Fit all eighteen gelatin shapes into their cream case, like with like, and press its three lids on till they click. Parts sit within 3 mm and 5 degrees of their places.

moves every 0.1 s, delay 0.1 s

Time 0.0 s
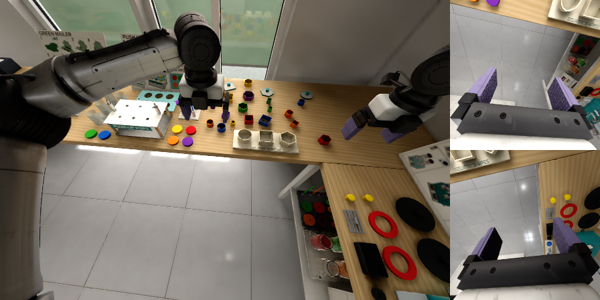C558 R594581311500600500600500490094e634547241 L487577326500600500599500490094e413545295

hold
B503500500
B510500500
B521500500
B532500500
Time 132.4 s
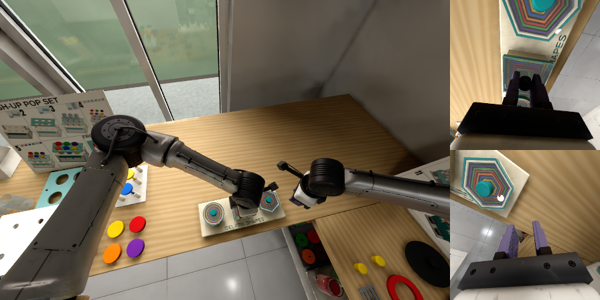C558 R563634285500600500559500581029e632566248 L515642279500600500519500402021e440573301

hold
hold
hold
L500503500
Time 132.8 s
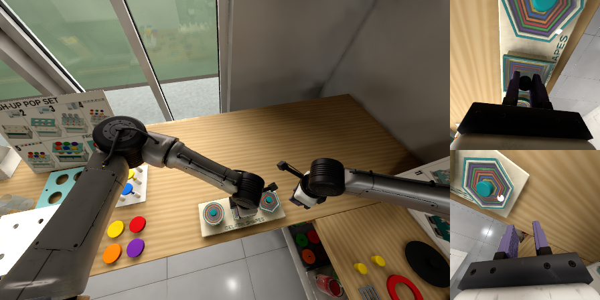C558 R563634285500600500559500581029e632566248 L515643280500600500519500402021e440574301

L500506500
L500507500
L500508500500500500496
L500509499500500500509
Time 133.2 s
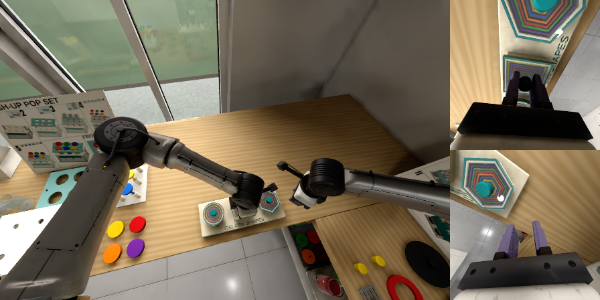C558 R563634285500600500559500581029e633566248 L515645280500600500519500402021e440575301

L500509500
hold
hold
L500505500e502499500
L500502500
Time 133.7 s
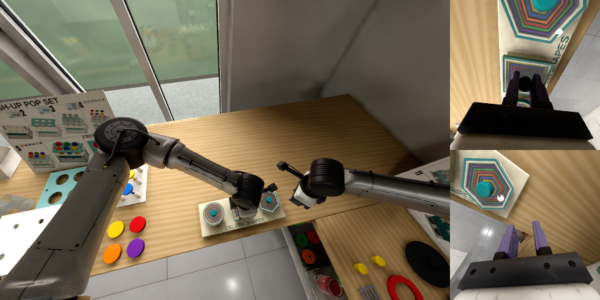C557 R563635285500600500559500581029e633566248 L515645279500600500519500402021e440575301

L500498500
L500496500
hold
L500496500
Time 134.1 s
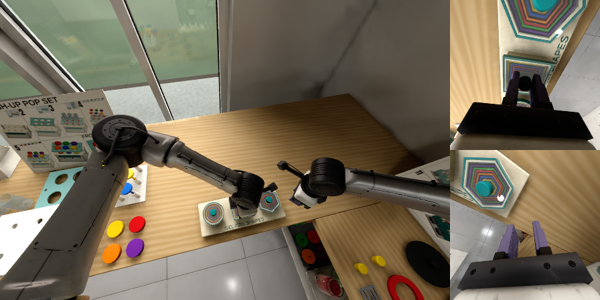C558 R563634285500600500559500581029e633566248 L515643280500600500519500402022e440573301

hold
hold
L500498500500500500510
L500499500500500500508
hold
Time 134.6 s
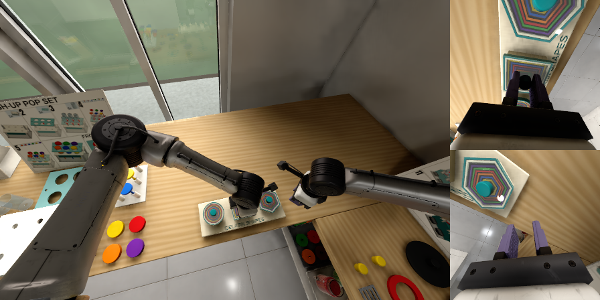C558 R563634285500600500559500581029e633566248 L515643280500600500519500402021e440572301

hold
hold
hold
L500499500
L500492500
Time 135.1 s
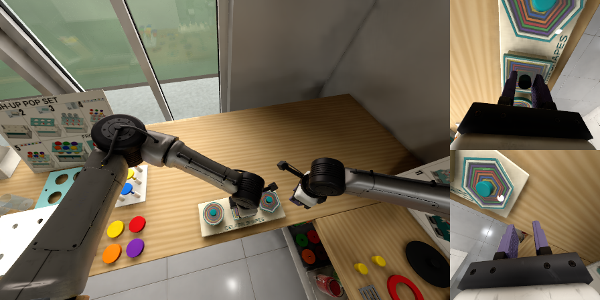C558 R563634285500600500559500581029e633566248 L515643280500600500519500402029e440572301

L500483500500500500520
L500473500
L500466500
L500464500
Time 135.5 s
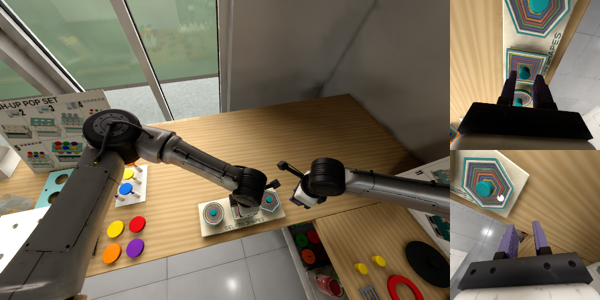C558 R563634285500600500559500581029e633566248 L515632279500600500519500402040e439566301

L500467500
L500474500
L500482500
L500491500
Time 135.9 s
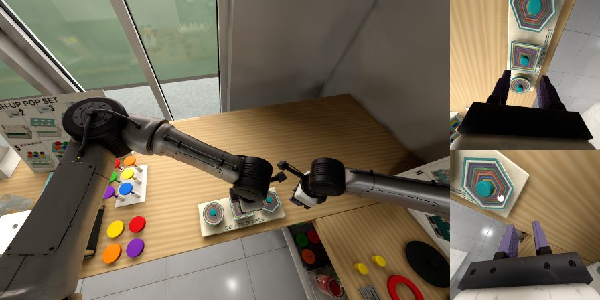C558 R563634285500600500559500581029e633566248 L515621279500600500519500402049e437560301

hold
hold
hold
hold
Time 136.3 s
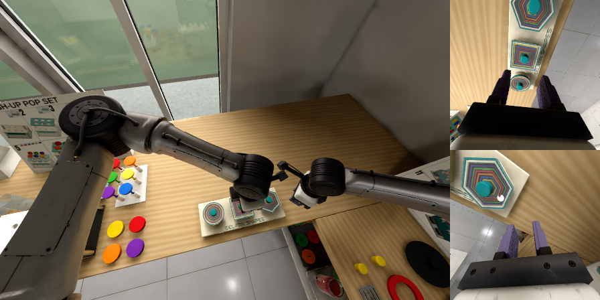C558 R563634285500600500559500581029e633566248 L515620279500600500519500402049e437559301

hold
hold
hold
hold
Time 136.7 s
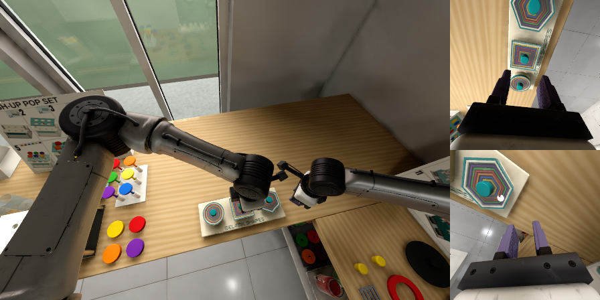C558 R563634285500600500559500581029e633566248 L515620279500600500519500402049e437559301

hold
hold
hold
hold
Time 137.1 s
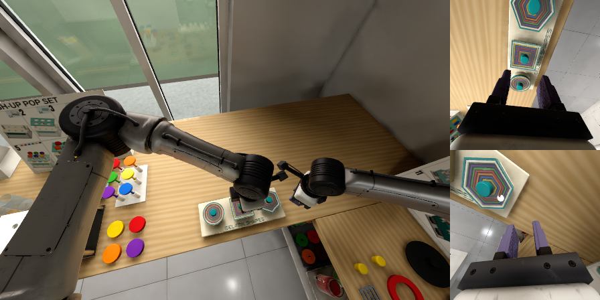C558 R563634285500600500559500581029e633566248 L515620279500600500519500402049e437559301

done
